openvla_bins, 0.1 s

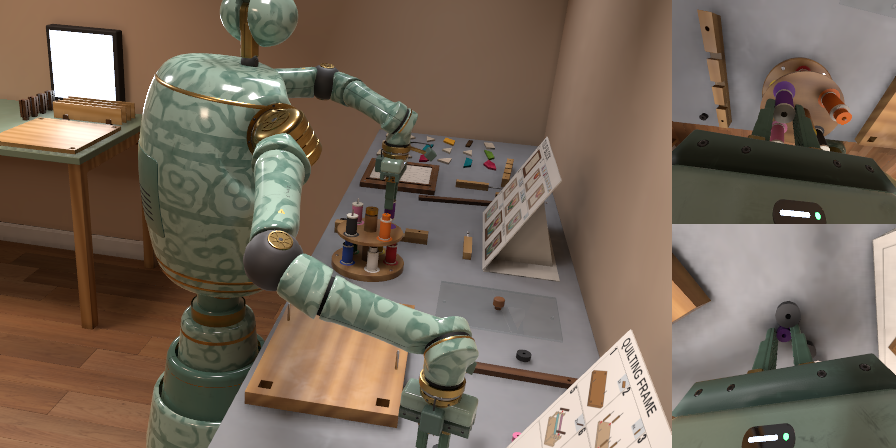R 151 371 1135, -7 92 38, 92 21 -34, 19. L 136 -55 1783, -7 92 38, -26 35 -90, 26. Base. Camera 778, 6 -92 -38

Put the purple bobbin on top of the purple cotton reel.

128 128 128 128 128 128 33 127 132 130 128 128 128 51 128 128 128
